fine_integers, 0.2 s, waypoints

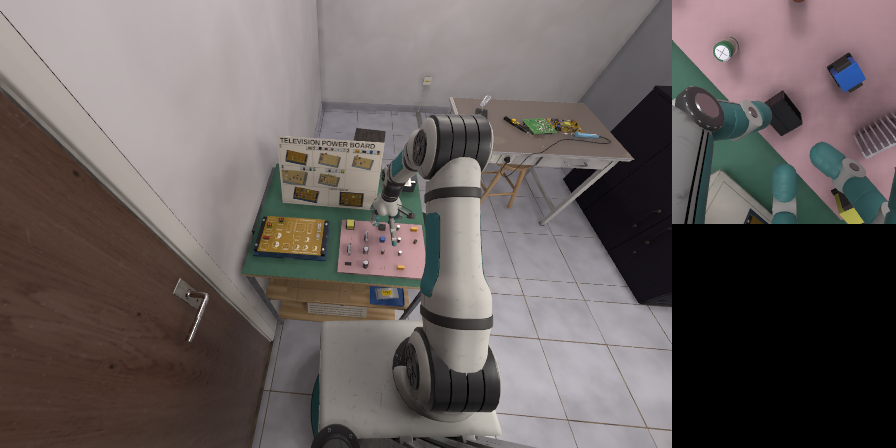R 616 -14 66, 1 0 -100, 9 100 0, 38, tips 0 -27 146, 113 -37 129, 16 22 146, -15 22 146, -113 -37 129. Base. Camera 16 185 897, 58 -1 -82, -2 -100 0
61596,-1440,6628,1469,31333,48,3794,0,-2691,14624,11267,-3686,12928,1577,2185,14629,-1549,2217,14632,-11259,-3658,12904,0,0,0

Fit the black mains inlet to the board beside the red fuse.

61622,-1611,6207,1473,31330,-73,3803,0,-2700,14623,11265,-3693,12946,1564,2181,14642,-1539,2207,14621,-11261,-3650,12907,15,14,0
